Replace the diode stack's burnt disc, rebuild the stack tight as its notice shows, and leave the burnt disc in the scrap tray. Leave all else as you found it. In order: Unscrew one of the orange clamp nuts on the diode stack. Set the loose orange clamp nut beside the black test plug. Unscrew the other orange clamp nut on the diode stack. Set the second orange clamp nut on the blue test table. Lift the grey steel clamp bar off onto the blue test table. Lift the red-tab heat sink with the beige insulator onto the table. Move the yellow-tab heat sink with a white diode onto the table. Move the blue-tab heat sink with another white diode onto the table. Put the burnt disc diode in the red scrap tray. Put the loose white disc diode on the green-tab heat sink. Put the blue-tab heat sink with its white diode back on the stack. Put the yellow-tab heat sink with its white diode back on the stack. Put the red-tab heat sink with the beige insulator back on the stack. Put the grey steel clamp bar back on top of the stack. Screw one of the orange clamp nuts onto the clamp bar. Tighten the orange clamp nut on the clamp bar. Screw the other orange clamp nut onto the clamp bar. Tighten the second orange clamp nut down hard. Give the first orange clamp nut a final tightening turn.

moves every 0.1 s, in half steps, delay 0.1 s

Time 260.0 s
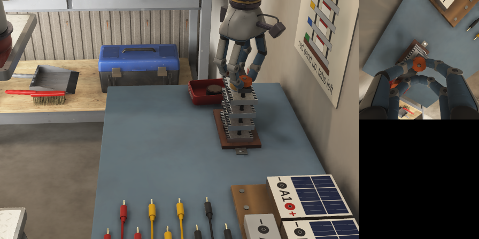C533 R532616467500600500426500432022t518482645i518520646m482504640r482495640e457498489

R496496502500506500500
R496496502
R496498502500508500500
R502498504500538500500
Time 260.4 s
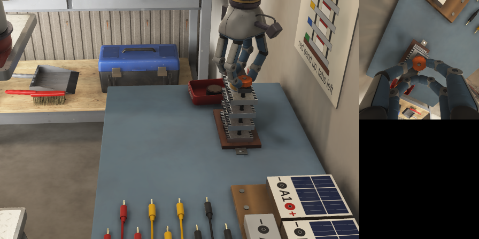C533 R532616467500600500423500436022t518482645i518519646m482504640r482495640e457498489

R505496506500566500500
R504496505500554500500
R501498502500526500500
hold
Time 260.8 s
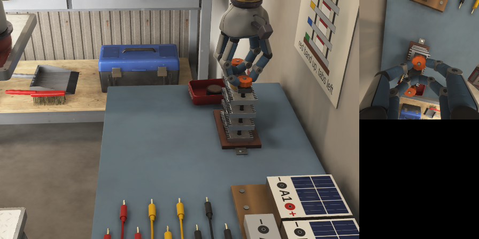C533 R533615468500600500407500463021t516482646i518519646m482504640r482495640e458498490

hold
Rt502530485i500459476m500473482r500528482
Rt501511496i500484494m500490495r500511495
Rt500499500i500500501m500499500r500501500
Rm500500499r500500499
Rt500500499i500501500m500500499r500500499
R500496500t500501499m500500499r500500499
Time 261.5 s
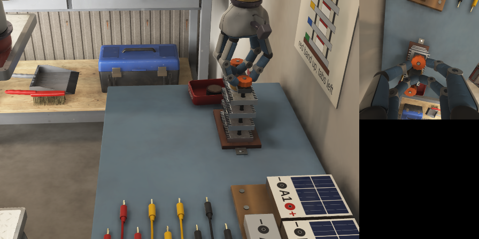C533 R533615468500600500406500465026t516479646i518520647m482506641r482493642e458498490

R500480500500496500500t500499499i500502499m500502500r500498500
R500464500500486500500t501494500i500507499m500511502r500490502
R502466504500450500500t502492501i500508500m500517505r500485504
R503478507500410500500t502495501i500505501m500517505r500485504
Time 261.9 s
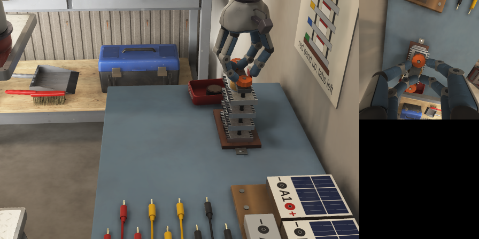C533 R533611468500600500408500461030t516477645i518523646m482509641r482490642e456497490

R504490514500388500500m500512504r500489503
R504492514500384500500t501501500r500493501
R505496515498384501500m500504501r500496501
R505496515498384501500
